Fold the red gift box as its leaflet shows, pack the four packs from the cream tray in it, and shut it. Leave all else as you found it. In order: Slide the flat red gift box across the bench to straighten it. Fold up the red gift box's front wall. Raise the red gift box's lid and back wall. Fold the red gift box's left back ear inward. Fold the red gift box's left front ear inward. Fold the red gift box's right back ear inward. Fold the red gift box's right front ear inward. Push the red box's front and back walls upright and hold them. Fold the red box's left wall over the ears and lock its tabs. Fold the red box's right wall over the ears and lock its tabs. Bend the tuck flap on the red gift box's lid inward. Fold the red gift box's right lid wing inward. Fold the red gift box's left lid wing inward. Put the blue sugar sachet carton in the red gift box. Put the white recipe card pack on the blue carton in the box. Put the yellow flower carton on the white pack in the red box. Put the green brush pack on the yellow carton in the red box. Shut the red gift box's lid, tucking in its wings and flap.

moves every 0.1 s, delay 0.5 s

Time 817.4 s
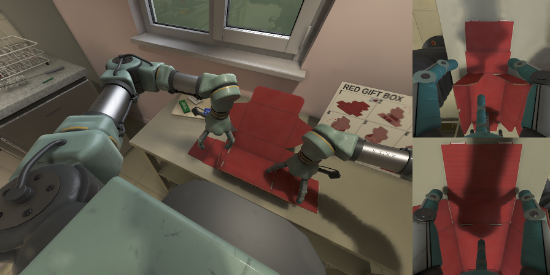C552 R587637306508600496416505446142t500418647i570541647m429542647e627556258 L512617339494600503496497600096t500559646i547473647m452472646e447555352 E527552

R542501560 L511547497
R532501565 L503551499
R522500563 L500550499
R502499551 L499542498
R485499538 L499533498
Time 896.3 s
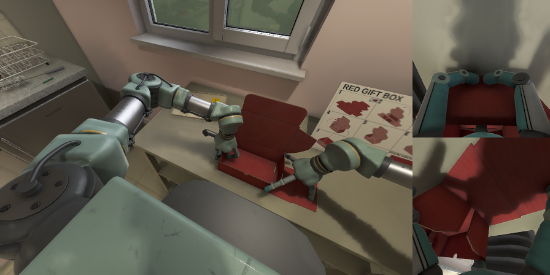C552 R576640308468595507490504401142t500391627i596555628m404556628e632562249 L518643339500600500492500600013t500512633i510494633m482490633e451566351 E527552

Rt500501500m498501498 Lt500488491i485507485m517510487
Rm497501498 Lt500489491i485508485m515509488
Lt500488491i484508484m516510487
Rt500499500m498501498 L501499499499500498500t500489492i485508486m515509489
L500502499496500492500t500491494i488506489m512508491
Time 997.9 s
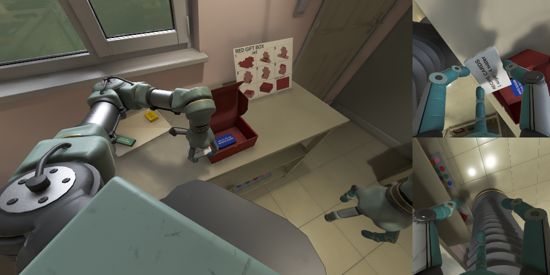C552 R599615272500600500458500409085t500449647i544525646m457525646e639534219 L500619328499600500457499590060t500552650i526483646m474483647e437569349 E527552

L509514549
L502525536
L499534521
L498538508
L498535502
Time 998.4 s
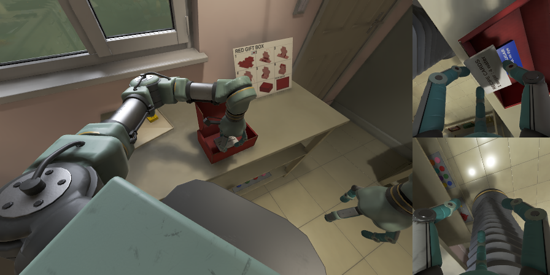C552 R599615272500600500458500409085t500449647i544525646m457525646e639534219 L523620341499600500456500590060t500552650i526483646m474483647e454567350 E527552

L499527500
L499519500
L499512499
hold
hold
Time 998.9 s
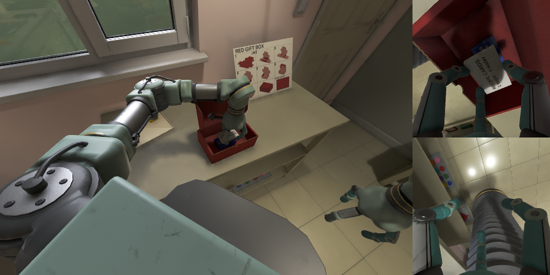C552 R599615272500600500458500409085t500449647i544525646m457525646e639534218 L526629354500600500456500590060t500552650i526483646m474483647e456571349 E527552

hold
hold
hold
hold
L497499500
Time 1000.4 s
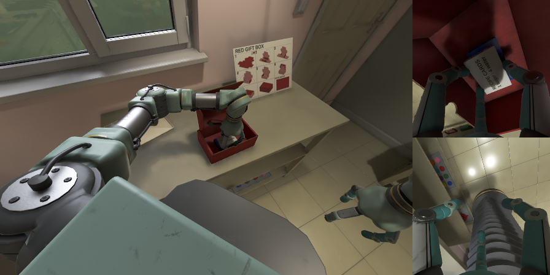C552 R599615272500600500458500409085t500449647i544525646m457525646e639534219 L525638354500600500456500590060t500552650i526483646m474483646e455576348 E527552

L499498499t500505499
Lt500499499
Lt500496500
Lt500496500
Lt500497500
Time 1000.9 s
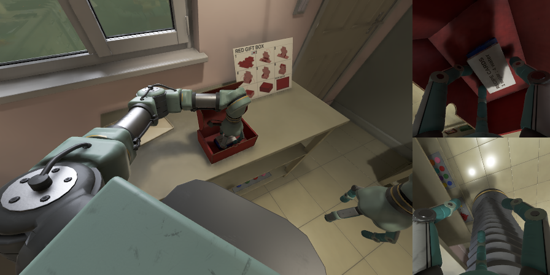C552 R599615272500600500458500409085t500449647i544525646m457525646e639534218 L525638354500600500456500590067t500568648i526489646m475488646e455576348 E527552

hold
hold
L499495498
L500490497
L500480498
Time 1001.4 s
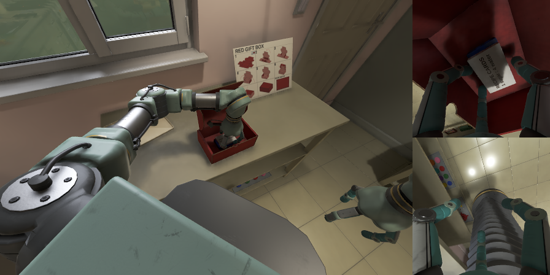C552 R599615272500600500458500409085t500449647i544525646m457525646e639534218 L525638354500600500456500590065t500566647i526489646m475488646e455576348 E527552

L500471498
L499460494
L498455486
L496460469
L491470453
L473482444
L452490444
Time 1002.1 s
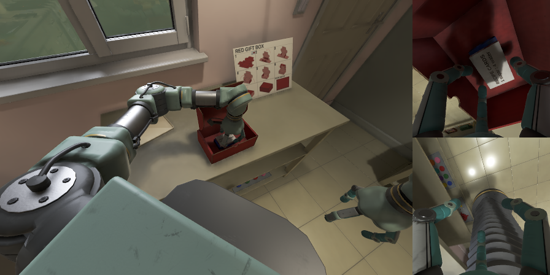C552 R599615272500600500458500409085t500449647i544525646m457525646e639534218 L526634354500600500456500590065t500566647i526489646m475488646e455574349 E527552

L433495450
L422498457499502500500
L416499473499506500500
L415500493499512500500
L419500518499519501500
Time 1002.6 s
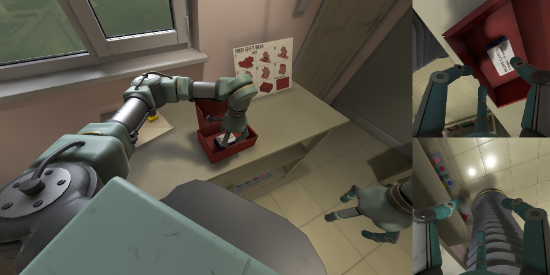C552 R599615272500600500458500409085t500449647i544525646m457525646e639534218 L523620342500600501456499590065t500566647i526489646m475488646e454567350 E527552

L424499539500525501500
L429499553500529501500
L432499561500531500500
L433499564500531500500
L434499564500531500500
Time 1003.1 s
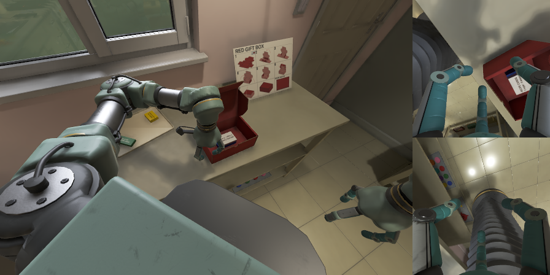C552 R599615272500600500458500409085t500449647i544525646m457525646e639534219 L493620329501600501462500593065t500566647i526489646m475488646e422567345 E527552

L434499565501532501500
L434500564501532501500
L434499564501532501500
L434499564501532500500
L434499564501532500500
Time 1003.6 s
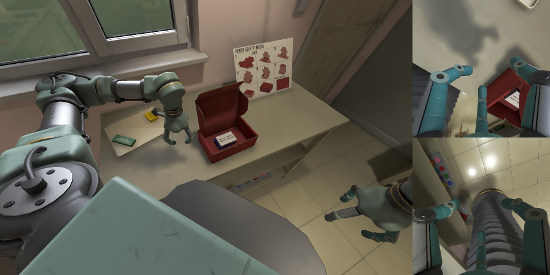C552 R599615272500600500458500409085t500449647i544525646m457525646e640534219 L467620349500600499499501600065t500566647i526489646m475488646e397558333 E527552

L434499564501532500500
L436500563501531500500
L439503559501530501500
L451513548501525501500
L464523534501518501500
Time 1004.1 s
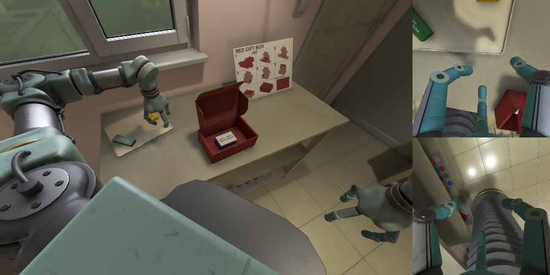C552 R599615272500600500458500409085t500449647i544525646m457525646e640534219 L443620374500600499538501592065t500566647i526489646m475488646e391554327 E527552

L479528519501511501500
L489525509
L497516502
L499507500
hold
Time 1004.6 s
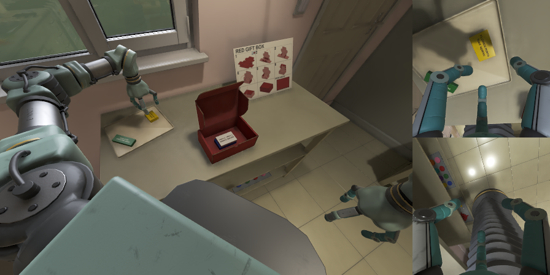C552 R599615272500600500458500409085t500449647i544525646m457525646e640534218 L420622397501600500570500572065t500566647i526489646m475488646e396555332 E527552

hold
hold
hold
hold
L501498498
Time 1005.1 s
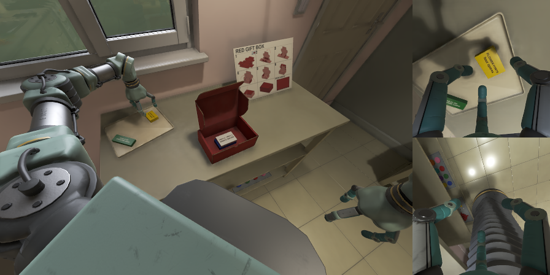C552 R599615272500600500458500409085t500449647i544525646m457525646e640534218 L416630400500600500574500567065t500566647i526489646m475488646e398558333 E527552

L502497498
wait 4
L500506498
L500513497
L499519497
L499521497500501500500
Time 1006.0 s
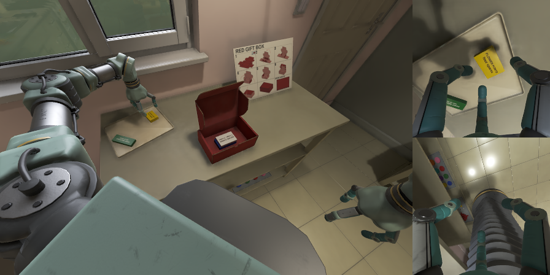C552 R599615272500600500458500409085t500449647i544525646m457525646e640534218 L417630400500600500574500567065t500566647i526489646m475488646e398558333 E527552

L499519498
L500517498
L500515499
L500514498
hold
L500505499
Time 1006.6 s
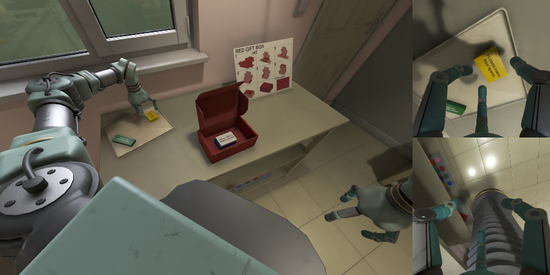C552 R599615272500600500458500409085t500449647i544525646m457525646e640534218 L417637400500600500575500566065t500566647i526489646m475488646e399561333 E527552

hold
hold
hold
hold
Lt500490501
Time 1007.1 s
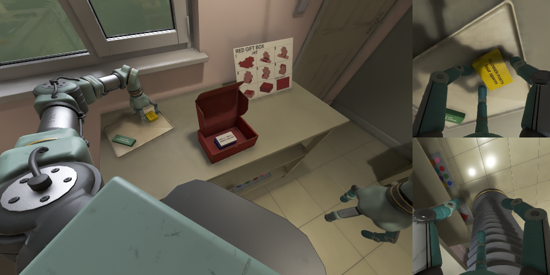C552 R599615272500600500458500409085t500449647i544525646m457525646e640534218 L416642400500600500575500566065t500566647i526489646m475488646e400563333 E527552

hold
Lt500490501
Lt500490500
Lt500490500
Lt500490500
Lt500489499
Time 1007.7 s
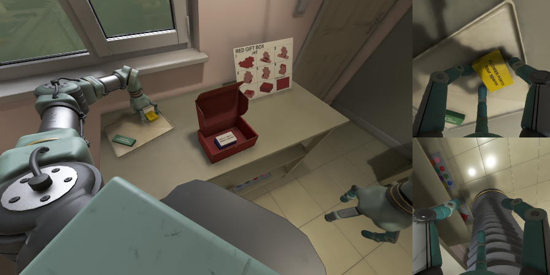C552 R599615272500600500458500409085t500449647i544525646m457525646e640534218 L416642400500600500575500566060t500558648i526489646m475488646e400563334 E527552

Lt500489499
Lt500489499
Lt500489499
Lt500489498
hold
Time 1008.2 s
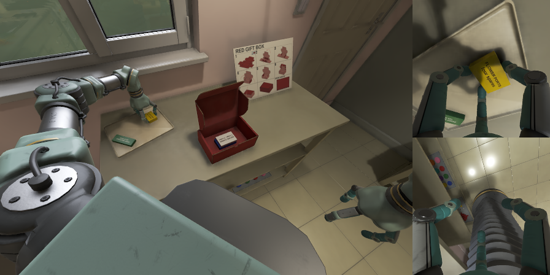C552 R599615272500600500458500409085t500449647i544525646m457525646e640534218 L416642400500600500575500566054t500549648i526487646m475487646e400563334 E527552

hold
L500488498
L501477498
L504464496
L509457492
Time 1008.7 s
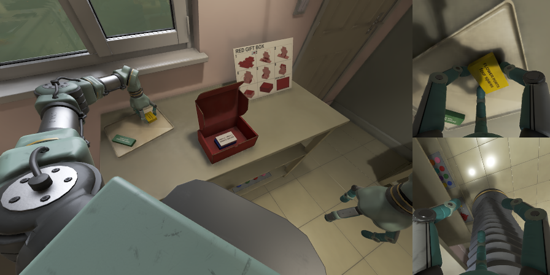C552 R599615272500600500458500409085t500449647i544525646m457525646e640534218 L417642400500600500575500566054t500546648i526485646m475484646e400563334 E527552

L519451484500499500500
L530450474500497500500
L542457461500490500500
L552468450500482500500
L558480441500474500500
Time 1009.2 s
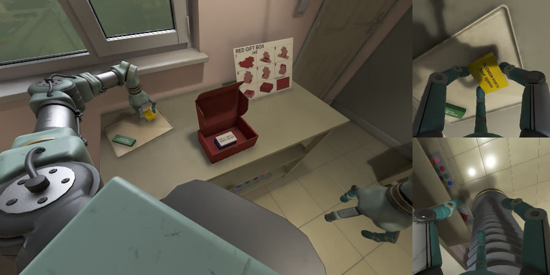C552 R599615272500600500458500409085t500449647i544525646m457525646e640534218 L417634399500600500575500566054t500545647i526484646m475484646e398560332 E527552

L562489436500469499500
L564495433499467499500
L565498431499465499500e508503507
L565499431499465499500
L565499431499464500500
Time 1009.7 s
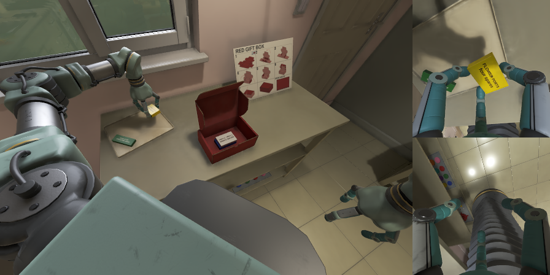C552 R599615272500600500458500409085t500449647i544525646m457525646e640534219 L433620386500600501565500576054t500545647i526484646m475484646e392554328 E527552

L565499431500464500500
L564499431500464499500
L564499431500464499500
L565498433500464499500
L567499437499465499500
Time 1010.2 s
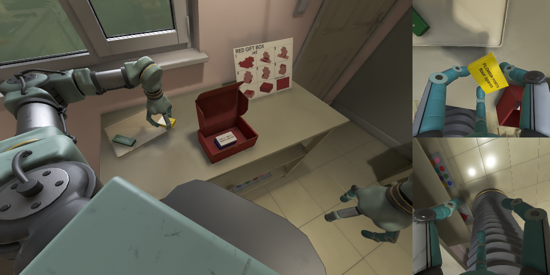C552 R599615272500600500458500409085t500449647i544525646m457525646e640534219 L454619363500600500530500595054t500545647i526484646m475484646e392555329 E527552

L571499445499467499500
L575499466499474499500
L579498490499481500500
L580498513500489500500
L578499528
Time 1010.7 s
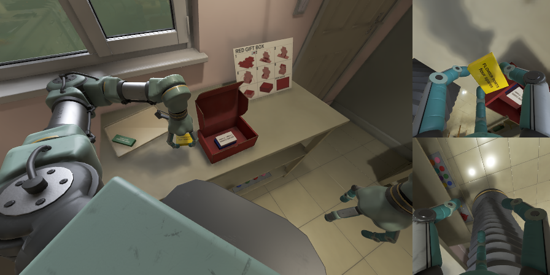C552 R599615272500600500458500409085t500449647i544525646m457525646e640534219 L482619336500600501481499598054t500545647i526484646m475484646e412563341 E527552

L569500539
L556502546
L536503551500500499500
L518507552
L505516544
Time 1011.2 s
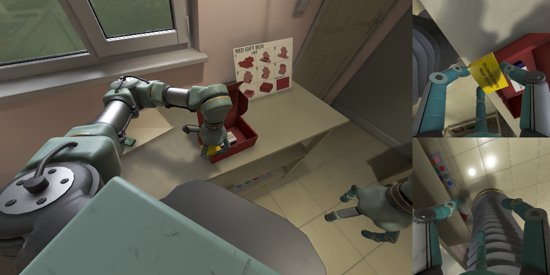C552 R599615272500600500458500409085t500449647i544525646m457525646e639534219 L511619332499600500457500590054t500545647i526484646m475484646e444569350 E527552

L499526533
L498532520
L498533510
L498527503
L498520501
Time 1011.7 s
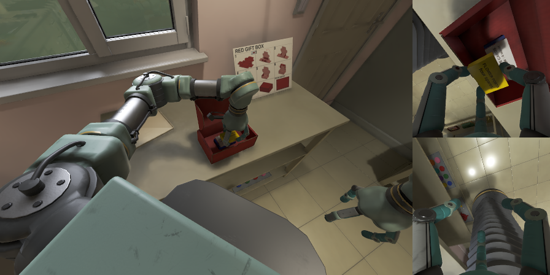C552 R599615272500600500458500409085t500449647i544525646m457525646e639534218 L525621350499600499456500590054t500545647i526484646m475484646e455567350 E527552

L499511500
hold
hold
L499500499
hold
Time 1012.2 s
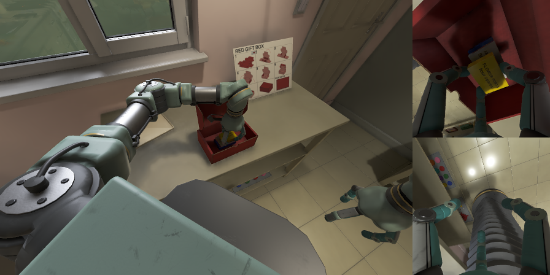C552 R599615272500600500458500409085t500449647i544525646m457525646e639534218 L525632355500600499457500590054t500545647i526484646m475484646e455572349 E527552

hold
hold
hold
L497499500
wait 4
Lt500509500
hold
